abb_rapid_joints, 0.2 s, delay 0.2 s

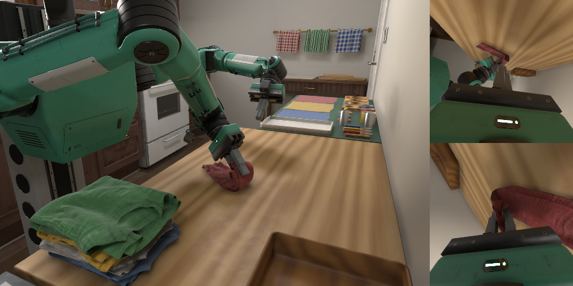R joints 109 -13 -119 99 -108 91 52, 530 89 34, 65 -36 -67, -59 33 -74, 15. L joints 112 79 -113 109 -39 66 -73, 500 319 135, 0 -77 -64, 100 1 0, 0. Torso joints 501. Base. Camera 773 -576 352, -41 85 -32, 90 43 -1
T_ROB_R: MoveAbsJ [109.4,-12.9,-119.0,99.2,-107.5,91.2,51.8], vmax, fine, tool0;
T_ROB_R: g_MoveTo 14.5;
T_ROB_L: MoveAbsJ [111.6,78.6,-113.1,108.6,-39.4,65.6,-72.6], vmax, fine, tool0;
T_ROB_L: g_MoveTo 0.0;
Set_torso [501.3];
Set_base [0.0,0.0,0.0];

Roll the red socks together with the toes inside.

T_ROB_R: MoveAbsJ [109.3,-12.9,-118.6,99.3,-107.2,91.2,51.9], vmax, fine, tool0;
T_ROB_R: g_MoveTo 19.9;
T_ROB_L: g_MoveTo 0.3;
Set_base [0.0,0.1,0.0];
